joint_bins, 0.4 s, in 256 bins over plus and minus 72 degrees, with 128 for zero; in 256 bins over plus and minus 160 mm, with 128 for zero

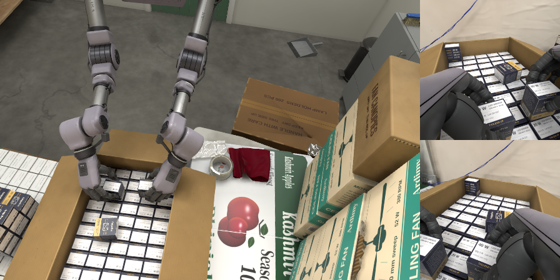R joints 37 -11 59 13 -54 16, 698 -77 180, 4 51 -86, 100 -9 -1, 37, tips 15 17 125, 22 69 125, 5 70 125, -13 68 122, -32 67 109. L joints 40 -11 54 23 -56 5, 687 33 178, -6 -57 -82, -100 9 1, 38, tips 15 -18 125, 23 -72 126, 5 -71 126, -13 -71 122, -32 -68 109. Torso joints 402. Base. Camera 1102 154 1060, -58 8 -81, 0 99 10

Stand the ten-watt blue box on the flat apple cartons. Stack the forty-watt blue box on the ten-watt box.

128 127 138 125 118 131 54 129 135 127 128 125 126 128 125 127 128 128 128 128 127 128 127 127 140 124 117 134 55 128 120 126 127 133 127 128 130 127 128 130 127 128 129 128 128 128 128 128
